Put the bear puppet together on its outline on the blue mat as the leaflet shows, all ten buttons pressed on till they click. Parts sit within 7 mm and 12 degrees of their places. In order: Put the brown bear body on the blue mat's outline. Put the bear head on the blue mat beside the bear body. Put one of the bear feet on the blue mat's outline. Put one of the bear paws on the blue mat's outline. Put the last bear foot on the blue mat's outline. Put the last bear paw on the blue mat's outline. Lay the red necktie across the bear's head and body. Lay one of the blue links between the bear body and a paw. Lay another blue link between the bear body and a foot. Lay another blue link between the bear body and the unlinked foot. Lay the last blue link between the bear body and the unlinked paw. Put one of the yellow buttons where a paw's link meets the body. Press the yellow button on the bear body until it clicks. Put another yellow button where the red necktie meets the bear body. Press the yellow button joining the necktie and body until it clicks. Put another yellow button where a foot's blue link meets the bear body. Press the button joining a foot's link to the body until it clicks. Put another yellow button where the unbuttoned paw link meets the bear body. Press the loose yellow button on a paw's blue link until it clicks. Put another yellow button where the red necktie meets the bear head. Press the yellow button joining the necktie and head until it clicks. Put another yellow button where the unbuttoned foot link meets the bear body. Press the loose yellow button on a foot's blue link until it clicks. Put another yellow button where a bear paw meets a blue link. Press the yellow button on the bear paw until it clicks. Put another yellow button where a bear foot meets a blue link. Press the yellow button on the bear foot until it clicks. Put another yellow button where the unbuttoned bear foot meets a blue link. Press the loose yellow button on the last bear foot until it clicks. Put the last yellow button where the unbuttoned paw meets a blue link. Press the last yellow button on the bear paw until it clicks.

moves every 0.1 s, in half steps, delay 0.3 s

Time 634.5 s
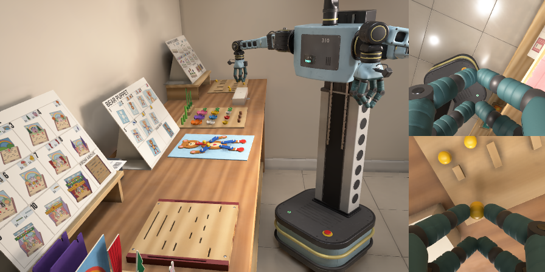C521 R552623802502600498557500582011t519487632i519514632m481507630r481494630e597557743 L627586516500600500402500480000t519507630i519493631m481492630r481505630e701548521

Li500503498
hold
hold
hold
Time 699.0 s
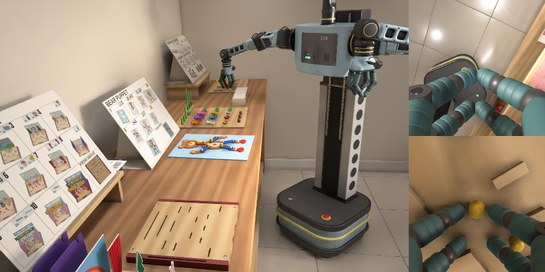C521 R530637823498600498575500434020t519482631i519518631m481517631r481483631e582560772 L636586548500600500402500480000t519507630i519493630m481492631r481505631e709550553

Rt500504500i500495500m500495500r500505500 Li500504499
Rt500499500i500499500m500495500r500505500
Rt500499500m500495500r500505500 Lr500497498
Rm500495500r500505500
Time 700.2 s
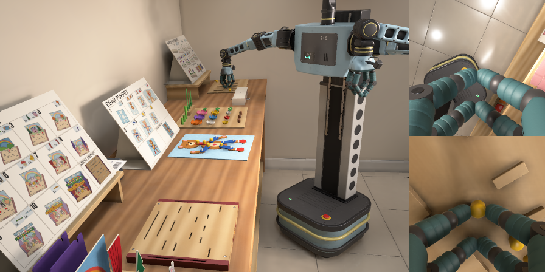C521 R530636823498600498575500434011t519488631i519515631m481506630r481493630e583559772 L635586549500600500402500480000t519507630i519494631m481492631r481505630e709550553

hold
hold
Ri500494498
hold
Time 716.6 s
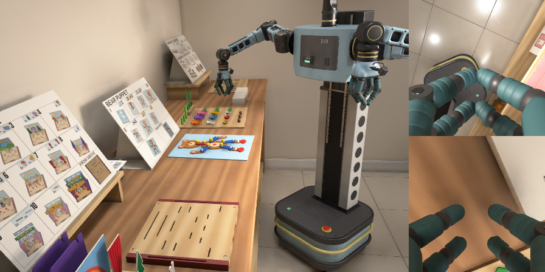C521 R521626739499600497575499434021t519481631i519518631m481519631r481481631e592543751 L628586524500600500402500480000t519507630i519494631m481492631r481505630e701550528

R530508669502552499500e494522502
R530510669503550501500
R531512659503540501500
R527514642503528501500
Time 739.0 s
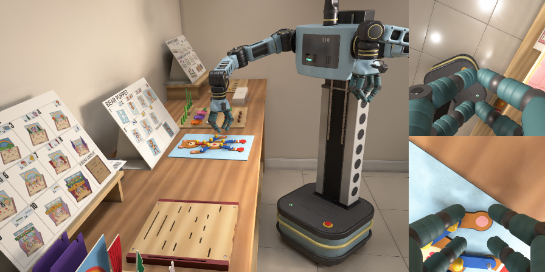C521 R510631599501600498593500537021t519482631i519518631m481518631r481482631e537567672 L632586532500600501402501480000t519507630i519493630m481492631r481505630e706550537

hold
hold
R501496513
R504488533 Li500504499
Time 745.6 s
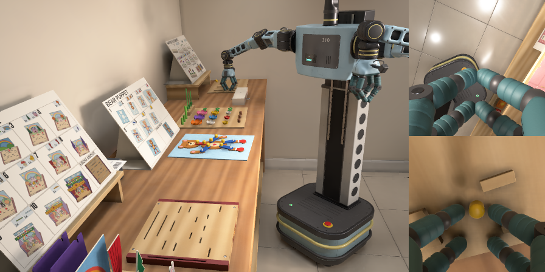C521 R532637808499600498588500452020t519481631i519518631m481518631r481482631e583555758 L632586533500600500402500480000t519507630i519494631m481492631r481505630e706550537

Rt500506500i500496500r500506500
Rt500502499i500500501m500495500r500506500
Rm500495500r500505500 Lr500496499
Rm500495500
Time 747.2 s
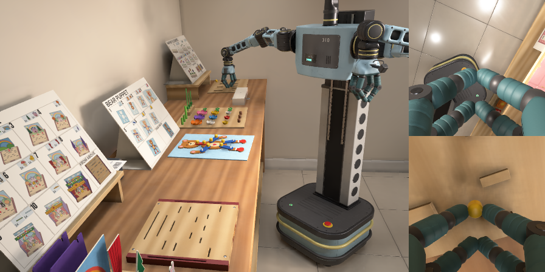C521 R532632808499600498588500452011t519485631i519512631m481507630r481495631e585553758 L632586533500600500402500480000t519507630i519493630m481492631r481505631e706550537

hold
R500496493
R497490481 Li500504499
R495480458500498500500
R490470433500494500500
R486466400498486501500e555458505
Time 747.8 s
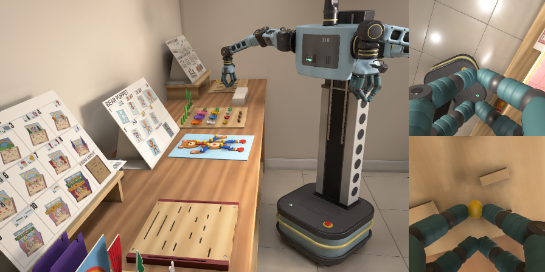C521 R532631808499600497588500452011t519485631i519512631m481507630r481495631e585552758 L632586533500600500402500480000t519507630i519493630m481492631r481505630e706550537

R479466368498476501500e556456502
R477472342498466501500e545458500
R475480328498460501500e529464498
R476486323498458501500e512472497
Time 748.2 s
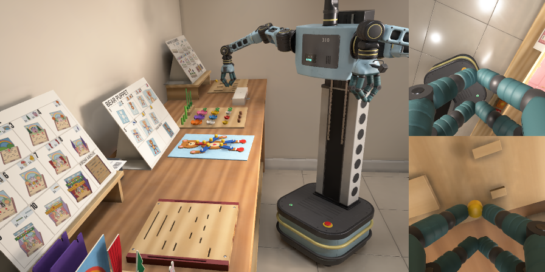C521 R531628799499600498589500455011t519485631i519512631m481507630r481495631e591547759 L632586533500600500402500480000t519507630i519493631m481492631r481505630e706550537

R477490320497456499500e498482497
R480492318497456499500e486488497
R482494317497456499500e472496497
R483494318497456499500e457506497
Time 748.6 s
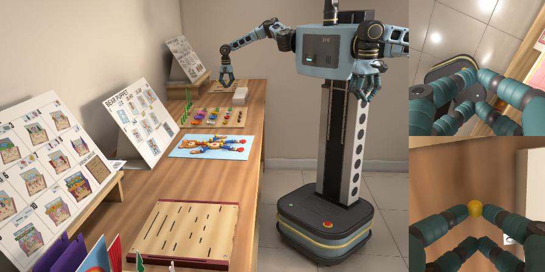C521 R527624773499600498596501473011t519485631i519512631m481507630r481495631e597540759 L632586533500600500402500480000t519507630i519493631m481492631r481505630e706550537

R486494319497456499500
R487496321497454499500
R489496320497454499500t500504499i500492497
R490498318497456499500
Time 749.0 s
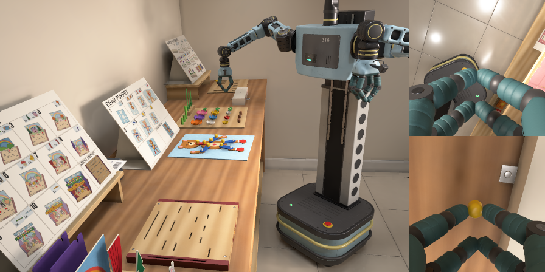C521 R524623744500600498600500497011t519485631i519512631m481507630r481495631e593539759 L632586533500600500402500480000t519507630i519493631m481492631r481505630e706550537

R493498319497456499500
R494498321498456501500
R496498320498456501500
R497498321498456501500
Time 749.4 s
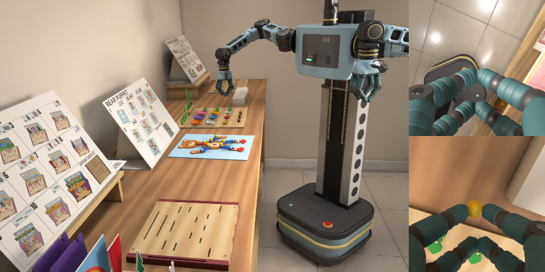C521 R522622715501600498598500522011t519485631i519512631m481507630r481495631e581542757 L632586533500600500402500480000t519507630i519493631m481492631r481505630e706550537

R499500320498456501500
R501500321498456501500
R504502321498456501500e395556382
R506502320498456501500e405548366
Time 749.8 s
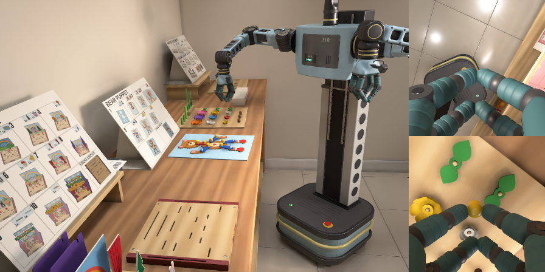C521 R521622686502600498589499545011t519485631i519512631m481507630r481495631e562549748 L632586533500600500402500480000t519507630i519493631m481492631r481505630e706550537

R507502322498456501500
R509502321498456501500
R511504322498456501500
R511504322498456501500
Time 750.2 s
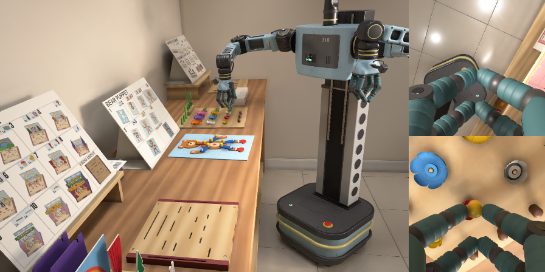C521 R521623657502600499575499566011t519485631i519512631m481507630r481495631e544559730 L632586533500600500402500480000t519507630i519494631m481492631r481505630e706550537

R514506322498456501500
R514506322497458502500 Lr500496499
R517508323497460502500
R517512334497466502500
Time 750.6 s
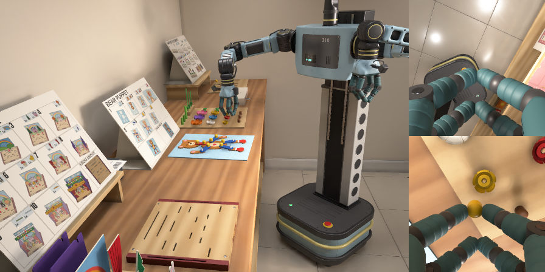C521 R522624628503600499557499582011t519485631i519512631m481507630r481495631e535565704 L632586533500600500402500480000t519507630i519493631m481492631r481505630e706550537

R516514352497476502500
R512514383
R509512414
R505508445498498504500
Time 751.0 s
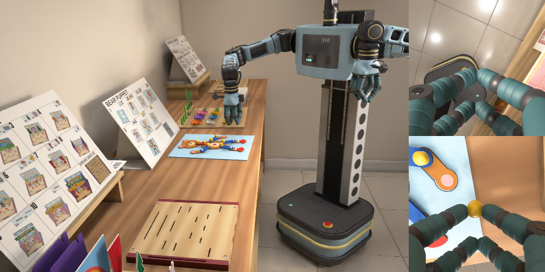C521 R525625599504600500537498593011t519485631i519512631m481507630r481495631e536567675 L632586532500600500402500480000t519507630i519493631m481492631r481505631e706550537

R500506471
R499502487
hold
R498500501
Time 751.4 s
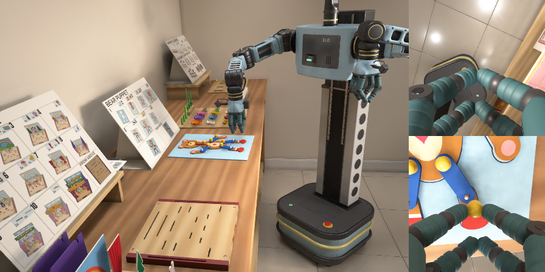C521 R527627582504600500531499595011t519485631i519512631m481507630r481495631e544566657 L632586532500600500402500480000t519507630i519493631m481492631r481505631e706550537

hold
R499500503498500501500 Li500503498
hold
hold
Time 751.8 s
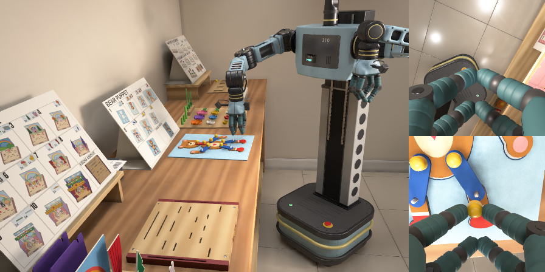C521 R527628580503600500531500595011t519485631i519512631m481507630r481495631e545566655 L632586532500600500402500480000t519507630i519493631m481492631r481505631e706550537

R500500504
R499504506 Li500503499r500497498
R499508506
R499510506
R499512506
R499512506
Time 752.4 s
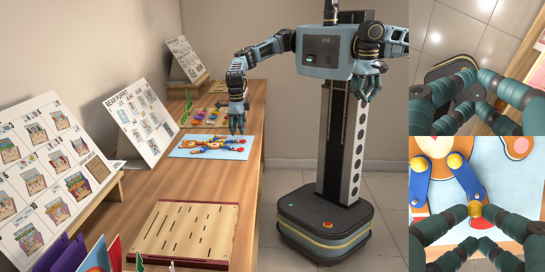C521 R527628580502600499531500595011t519485631i519512631m481507630r481495631e545566655 L632586532500600500402500480000t519507630i519493630m481492631r481505631e706550537

R499514506
R500514504
R500514504
R500514504 Li500504499
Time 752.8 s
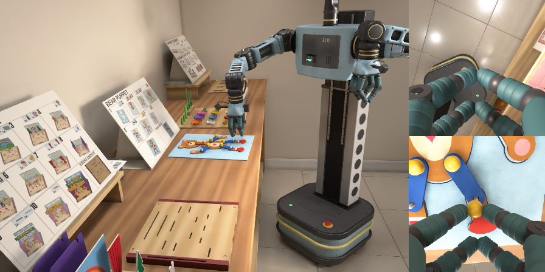C521 R526630581502600499531500595011t519485631i519512631m481507630r481495631e545567655 L632586532500600500402500480000t519507630i519493630m481492631r481505630e706550537

R500514504
R502512503
R501510502
R501506502
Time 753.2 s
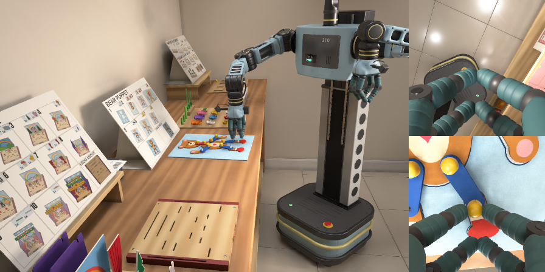C521 R526632581502600499531500595011t519485631i519512631m481507630r481495631e545568655 L632586532500600500402500480000t519507630i519493630m481492631r481505630e706550537

R499504503
hold
hold
hold
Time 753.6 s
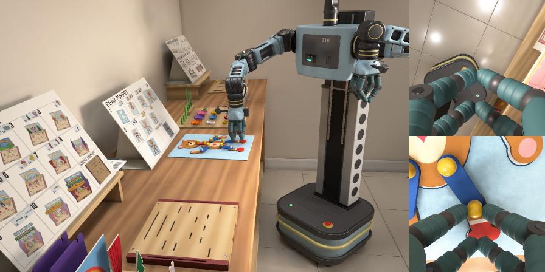C521 R526634581502600499531500595011t519485631i519512631m481507630r481495631e546569655 L632586532500600500402500480000t519507630i519494631m481492631r481505630e706550537

hold
hold
hold
R502498506
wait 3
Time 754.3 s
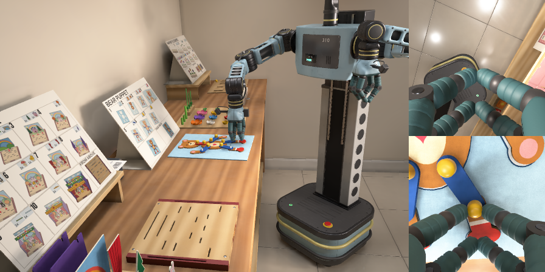C521 R526635581502600499531500595011t519485631i519512631m481507630r481495631e546569655 L632586532500600500402500480000t519507630i519494631m481492631r481505630e706550537

hold
hold
R501498502t500503499i500495498m500497499r500503499
R500496500t500501500i500499500m500499500r500501500
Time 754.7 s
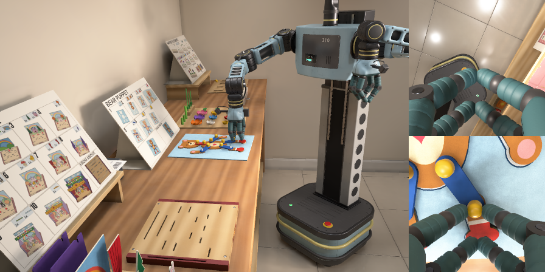C521 R526635581502600499531500595011t519485631i519512631m481507630r481495631e545569656 L632586532500600500402500480000t519507630i519494631m481492631r481505630e706550537

R499492498t500498500i500502500m500502500r500498500
R499488498t500496500i500504500m500504500r500496500
R500484500t500493500i500507500m500510500r500490500 Li500503498
R501480502t500495500m500510500r500488500 Lr500496499
Rt500499500i500504500
R500490504t500502500
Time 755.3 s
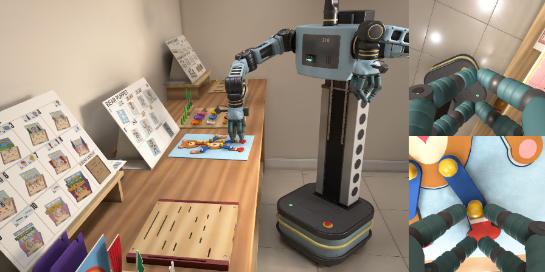C521 R526634581502600499531500595016t519482631i519514631m481510631r481492631e546569655 L632586532500600500402500480000t519507630i519494631m481492631r481505630e706550537

hold
hold
hold
R501498502t500506500i500494500m500496500r500505500
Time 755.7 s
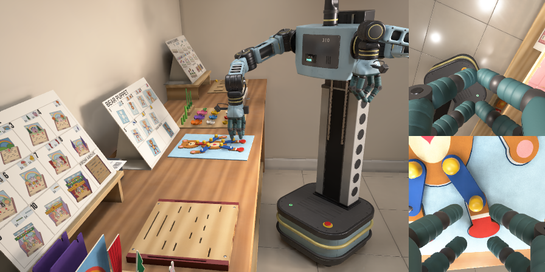C521 R526632581502600499531500595023t519480631i519519632m481518631r481481631e545568655 L632586532500600500402500480000t519507630i519493630m481492631r481505631e706550537

hold
R501498502499500498500t500506500i500494500m500496500r500505500
R501502502t500506499i500494499m500496500r500505500
R501506502t500506500i500494500m500496501r500505500
R502508503t500505500i500494500m500496500r500505500
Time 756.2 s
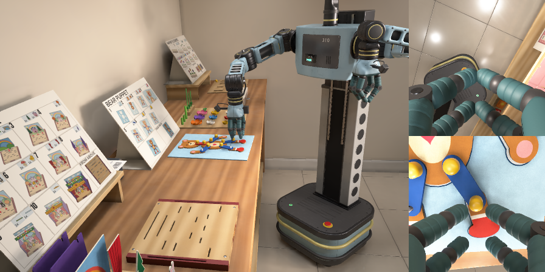C521 R526631581502600499531500595013t519485631i519515632m481516631r481485631e545568655 L632586532500600500402500480000t519507630i519493630m481492631r481505631e706550537

R500512504t500505500i500495500m500495500r500505500
R500512504t500505500i500494500m500495500r500505500
R499510503m500495500r500505500 Lr500497498
R499510503m500495500r500504500
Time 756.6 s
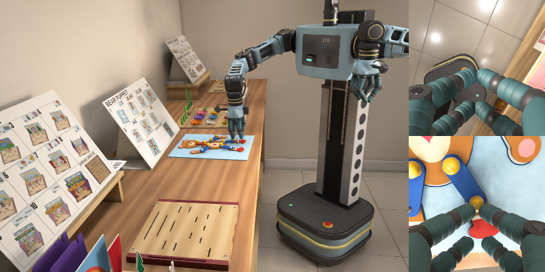C521 R526632581503600499531500595001t519492631i519509631m481512631r481490631e545568655 L632586532500600500402500480000t519507630i519493630m481492631r481505631e706550537

R499510503t500504498i500494497m500497498r500503498
R499508503t500508496i500488494m500491495r500509495
R500502504t500512493i500482490m500485491r500516491
R500494504t500513493i500480489m500484491r500516491
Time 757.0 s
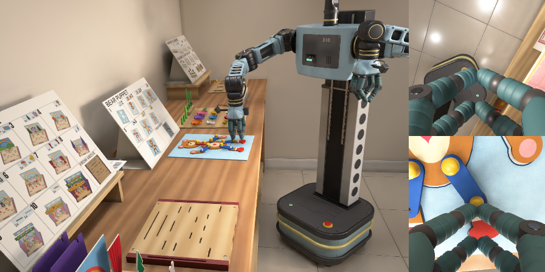C521 R526633581503600499531500595000t519493632i519508632m481508632r481494632e546568655 L633586533500600500402500480000t519507630i519493630m481492631r481505630e706550537

R500492504i500481490
Rt500513494m500485492
Rt500509496i500485492m500488494r500512494
Rt500508497i500487494m500490495r500511495
